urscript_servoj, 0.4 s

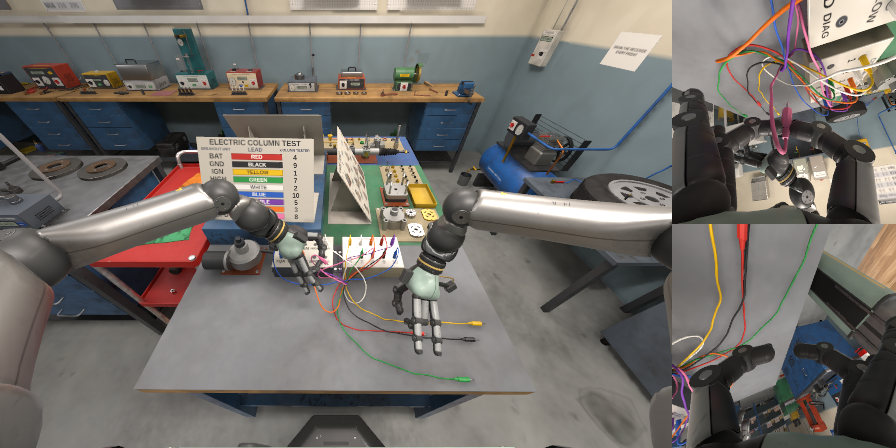R joints 93 49 -107 111 -70 30 -37, 374 -165 130, -45 34 -83, -89 -23 39, 18, tips 0 -19 129, 23 102 129, 0 17 130, -23 99 132. L joints 78 45 -85 104 -53 14 -52, 520 38 170, -2 -68 -74, 93 -28 24, 6, tips 0 15 129, 23 -89 140, 0 -9 131, -23 -78 145. Torso joints 858. Base. Head 0 44. Camera 138 0 689, 72 0 -70, 0 -100 0
servoj([1.6172, 0.8539, -1.8716, 1.9362, -1.2162, 0.5199, -0.6443]) # right
rq_move(218) # right
set_thumb([0.000, -0.019, 0.129]) # right
set_index([0.023, 0.102, 0.129]) # right
set_middle([0.000, 0.017, 0.130]) # right
set_ring([-0.023, 0.099, 0.132]) # right
servoj([1.3571, 0.7939, -1.4848, 1.8135, -0.9188, 0.2524, -0.9156]) # left
rq_move(243) # left
set_thumb([0.000, 0.015, 0.129]) # left
set_index([0.023, -0.089, 0.140]) # left
set_middle([0.000, -0.009, 0.131]) # left
set_ring([-0.023, -0.078, 0.145]) # left
set_torso([0.858])
set_base([0.000, 0.000, 0.0000])
set_head([-0.0010, 0.7682])

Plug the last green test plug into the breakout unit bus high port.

servoj([1.6590, 1.1188, -1.9072, 2.2923, -1.2986, 0.1855, -0.4990]) # right
set_index([0.023, 0.102, 0.130]) # right
set_ring([-0.023, 0.102, 0.129]) # right
servoj([1.4378, 0.6914, -1.4953, 1.7048, -1.0765, 0.1678, -0.6653]) # left
rq_move(255) # left
set_thumb([0.000, -0.002, 0.117]) # left
set_middle([0.000, 0.018, 0.109]) # left
set_ring([-0.023, -0.077, 0.145]) # left
set_head([-0.0029, 0.7686])
